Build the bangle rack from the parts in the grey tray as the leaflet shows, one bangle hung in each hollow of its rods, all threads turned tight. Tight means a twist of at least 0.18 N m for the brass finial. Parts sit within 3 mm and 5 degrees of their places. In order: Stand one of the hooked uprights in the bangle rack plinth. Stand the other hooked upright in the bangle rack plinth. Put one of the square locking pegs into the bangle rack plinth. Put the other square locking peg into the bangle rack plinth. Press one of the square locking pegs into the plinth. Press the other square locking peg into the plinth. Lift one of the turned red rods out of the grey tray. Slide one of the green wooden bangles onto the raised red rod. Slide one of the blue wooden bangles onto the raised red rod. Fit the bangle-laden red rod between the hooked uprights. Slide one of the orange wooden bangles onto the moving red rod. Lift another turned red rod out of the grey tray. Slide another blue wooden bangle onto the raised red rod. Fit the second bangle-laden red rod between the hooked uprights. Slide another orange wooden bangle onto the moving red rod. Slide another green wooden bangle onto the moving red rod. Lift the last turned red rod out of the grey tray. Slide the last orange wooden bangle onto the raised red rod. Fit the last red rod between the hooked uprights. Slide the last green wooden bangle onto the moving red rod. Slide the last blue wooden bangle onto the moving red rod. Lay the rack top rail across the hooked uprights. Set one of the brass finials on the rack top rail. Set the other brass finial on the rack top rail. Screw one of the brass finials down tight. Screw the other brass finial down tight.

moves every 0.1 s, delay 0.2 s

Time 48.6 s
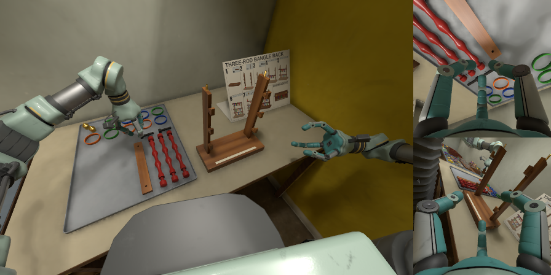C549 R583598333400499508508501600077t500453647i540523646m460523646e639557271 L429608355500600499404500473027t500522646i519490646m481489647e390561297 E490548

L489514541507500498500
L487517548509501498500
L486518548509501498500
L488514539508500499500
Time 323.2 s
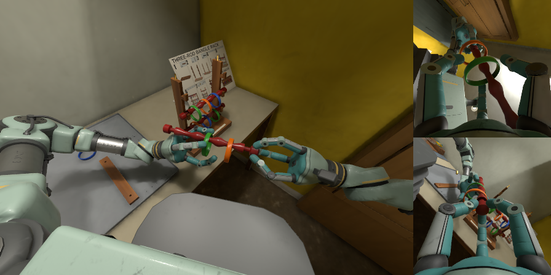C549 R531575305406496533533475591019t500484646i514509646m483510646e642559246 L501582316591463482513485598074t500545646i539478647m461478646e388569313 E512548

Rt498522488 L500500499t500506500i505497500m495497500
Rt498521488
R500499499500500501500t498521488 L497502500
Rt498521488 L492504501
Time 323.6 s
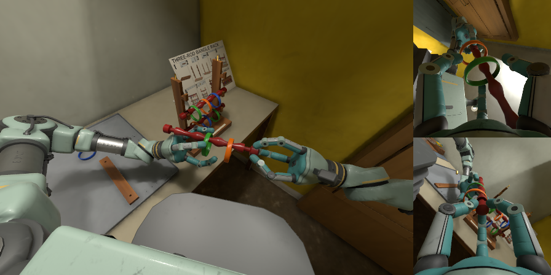C549 R531575305406496533533475591019t500484646i514509646m483510646e642559246 L501582316591463482513485598082t500549646i542476647m458476646e388569313 E512548

Rt498521488 L480506504
R500499499501500501500t498521488 L468508507
Rt498521488 L453510511e480491482
Rt498521488 L442511514501501501500
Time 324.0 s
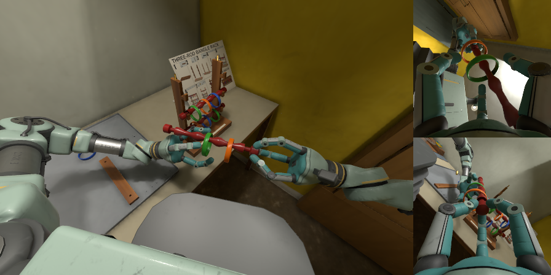C549 R532575305406495533534475591019t500484646i514509646m483510646e642559246 L497584318591463482513485598085t500551646i543475647m456475646e386569311 E512548

R499498499t498521488m530483479 L434510516506503505500
Rt498521488 L430510517512507510500
Rt498521488 L428509517521512518500
Rt498521488m530482478 L428508517529516525500e489471490
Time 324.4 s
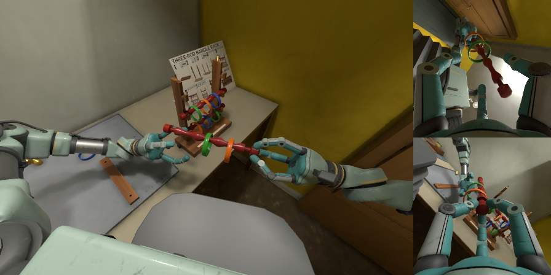C549 R532576305406494533534475591019t500484646i514509646m483510646e642560246 L477589323592467479515482597085t500551646i544475647m456475646e378566303 E512548

Rt498521488 L428507517534519531500
Rt498521488 L429507517537520534500
Rt498521488m530483479 L429507516538521535500
Rt498521488 L430507516539521535500
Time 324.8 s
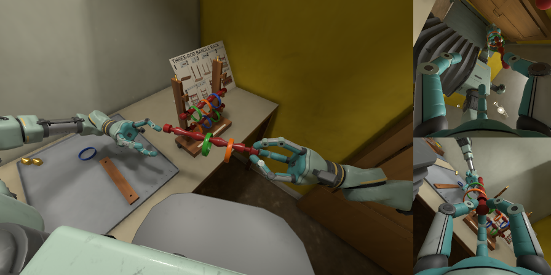C549 R532576305406494533534475591019t500484646i514509646m483510646e642560246 L451594328590507457542459581086t500551646i544475647m456475646e373557297 E512548

Rt498521488 L431507515539522535500e497473493
Rt498521488i472485479 L431507515539522535500e494475487
Rt498521488 L431507514538522535500
Rt498521488m530482478 L431508513538522535500
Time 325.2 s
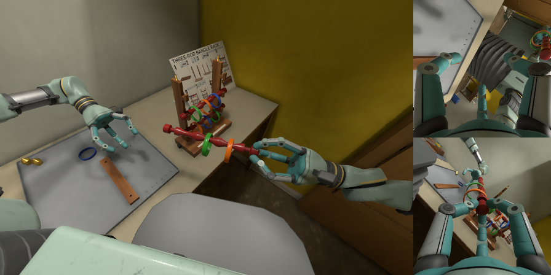C549 R532576305406494533534475591019t500484646i514509646m483510646e642560246 L425599334563562454577455545086t500551646i544475647m456475646e371548294 E512548

Rt498521488 L432511513537521533500
Rt498521488 L434514513534520530500
Rt498521488 L437522513526516524500
Rt498521488 L440531512518511517500
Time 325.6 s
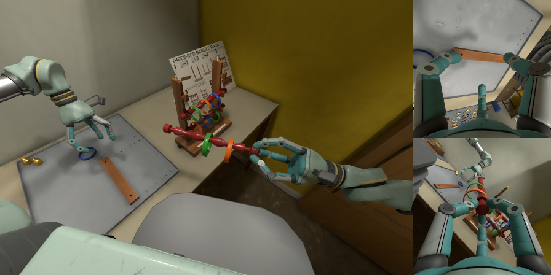C549 R532576305406494533534475591019t500484646i515508646m483510646e642560246 L399604340521596480598480507086t500551646i544475647m456475646e366544285 E512548

Rt498521488 L445539511510506509500
Rt498521488 L449542510505503504500
Rt498521488 L460535508
Rt498521488 L471525506
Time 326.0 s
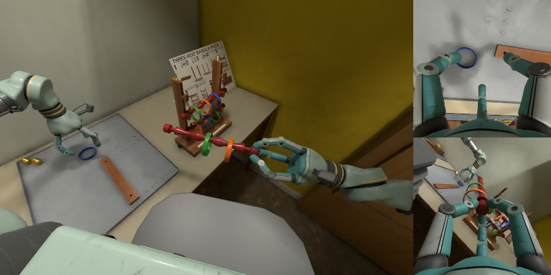C549 R532576305406494533534475591019t500484646i515508646m483510646e642560246 L377616345502600499600498493086t500551646i544475647m456475646e362549277 E512548

R501499499t498521488 L485513503
Rt498521488 L494505500
Rt498521488
Rt498521488
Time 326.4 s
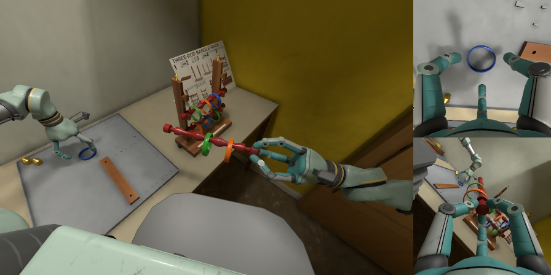C549 R532576305406495533534475591019t500484646i515508646m483510646e642560246 L367625347501600500600499492086t500551646i544475647m456475646e363551278 E512548

Rt498521488
Rt498521488
Rt498521488
Rt498521488 L501498499
Rt498521488 L502498499
Rt498521488
Rt498521488
Rt498521488
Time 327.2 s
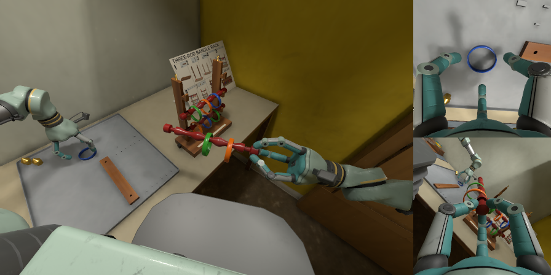C549 R532576306406494533534475591019t500484646i515508646m483510646e642560246 L367625347501600500600499492086t500551646i544475647m456475646e362551278 E512548

Rt498521488
Rt498521488
Rt498521488 L501500499t500495500i496502500m505503500
Rt498521488 L501504499500500501500
Rt498521488 L501510500t500499500i499501500m501501500
Rt498521488 L500515500t500495500i494504500m506503500
Rt497521488 L500516500t500499500i499501500m501501500
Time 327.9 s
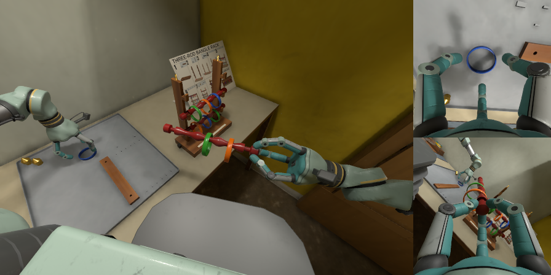C549 R532576306406494533534475591019t500484646i515508646m483510646e642560246 L367626347500600500600500492079t500548646i541476647m459477646e363551278 E512548

Rt497521488 L500514499t500495500i494503500m506503500
Rt497521488 L501509499t500501500i501499500m499499500
Rt497521488 L501504499t500501500
Rt497521488
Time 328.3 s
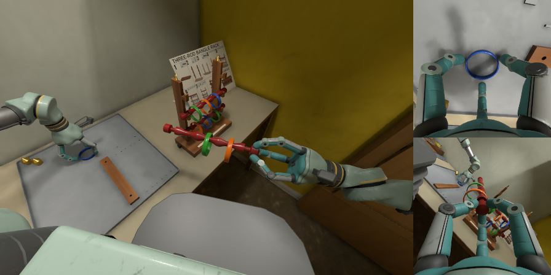C549 R532576306406495533534475591019t500484646i515508646m483510646e642560246 L367632347500600500600500492072t500545646i538478647m462478646e363551280 E512548

Rt497521488
Rt497521488
Rt497521488
Rt497521488 Lt500495500i496502500m504503500
Rt497521488
Rt497521488 Lt500495500i496503500m504503500
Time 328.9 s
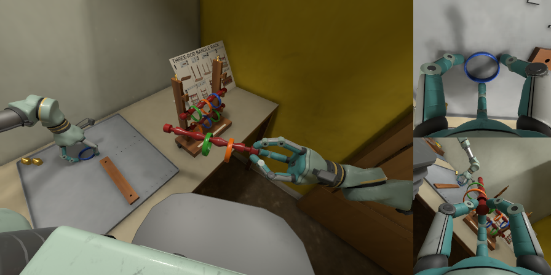C549 R532576305406494533534475591019t500484646i515508646m483510646e642560246 L367633347500600500600500492074t500545646i539478647m461477646e363551280 E512548

Rt497521488 Lt500495500i496503500m504502500
Rt497521488 Lt500500501i499500500m501500500
Rt497521488 Lt500497499i495503499m505502499
Rt497521488 Lt500493499i490505498m509505498
Rt497521488 Lt500491498i488507497m512507497
Rt497521488 L501496499
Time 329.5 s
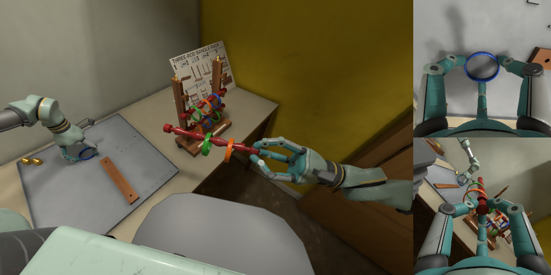C549 R532576306406494533534475591019t500484646i515508646m483510646e642560246 L367633347500600500600500492065t500540647i535480647m465480646e363551280 E512548

Rt497521488 L501489499
Rt497521488 L503479499499499499500
Rt497521488 L509467498496497497500
Rt497521488 L520459497491493492500
Rt497521488 L536457495484488486500
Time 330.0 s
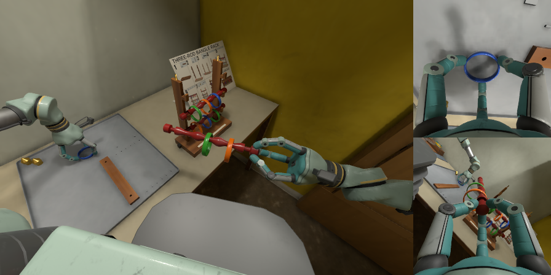C549 R532576305406494533534475591019t500484646i515508646m483510646e642560246 L367630347500600500600500492063t500540647i535480647m466481646e363551280 E512548

Rt497521488 L550458493478483480500
Rt497521488 L561460492474480476500
Rt497521488 L565462490471478473500
Rt497521488 L567463490470477472500
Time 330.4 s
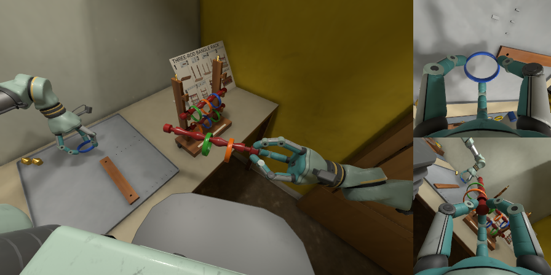C549 R532576306406494533534475591019t500484646i515508646m483510646e642560246 L378616346516597484599485506063t500540647i535480647m466481646e366547285 E512548

Rt497521488 L567463489470477472500
Rt497521488 L567463489470477472500
Rt497521488 L566464488470477472500
Rt497521488 L567465487470476472500
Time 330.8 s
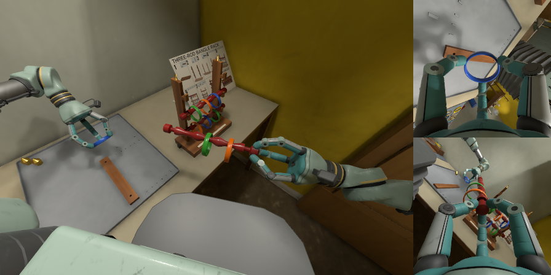C549 R532576305406494533534475591019t500484646i515508646m483510646e642560246 L403603342553576462583463542063t500540647i535480647m466481646e371546294 E512548

Rt497521488 L567465486470476472500
Rt497521488 L568465486470476472500
Rt497521488 L566467486472477473500
Rt497521488 L563471486476480477500e491506484
